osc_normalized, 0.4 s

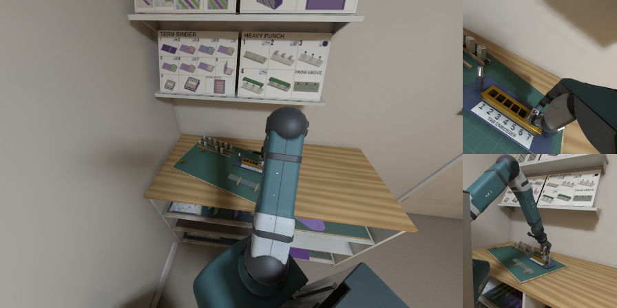R 501 -356 74, 13 10 -99, 59 -81 0, 4, tips 16 34 125, 15 62 126, 7 44 63. Base. Head -30 43. Camera 12 132 770, 63 -36 -69, -50 -87 0

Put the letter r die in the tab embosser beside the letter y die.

[0.000, 0.000, 0.000, 0.000, 0.000, 0.000, 0.79, -0.003, -0.029, 0.001, 0.001, 0.025, 0.002, 0.000, -0.003, 0.012, 0.000, 0.000, 0.000, 0.000, 0.000]
